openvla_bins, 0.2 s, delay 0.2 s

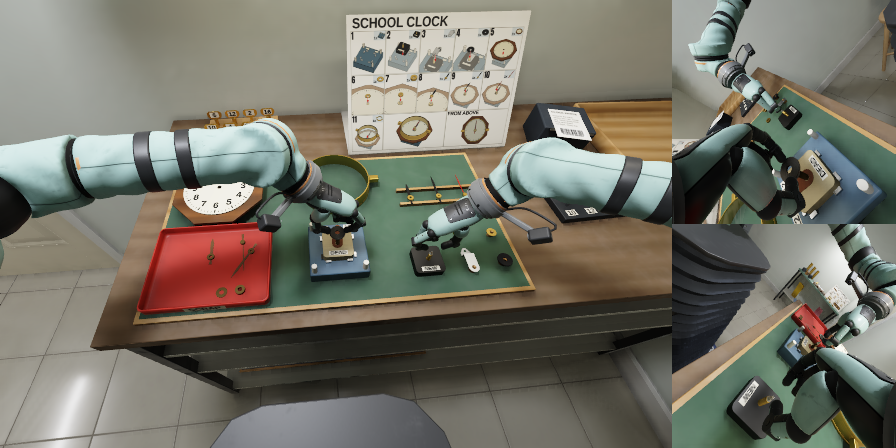R 175 44 534, -2 58 81, -100 6 -7, 12, tips 14 22 91, 15 57 92, 5 36 62. L 3 14 522, -1 58 81, -100 6 -6, 12, tips 14 -21 91, 15 -55 92, 5 -38 53. Base. Head -5 46. Camera 521, 1 -58 -81

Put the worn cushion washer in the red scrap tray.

128 128 128 128 128 128 39 128 128 128 128 128 128 128 128 128 103 134 122 128 128 128 0 128 128 128 128 128 128 128 128 128 128 128 128 128 128
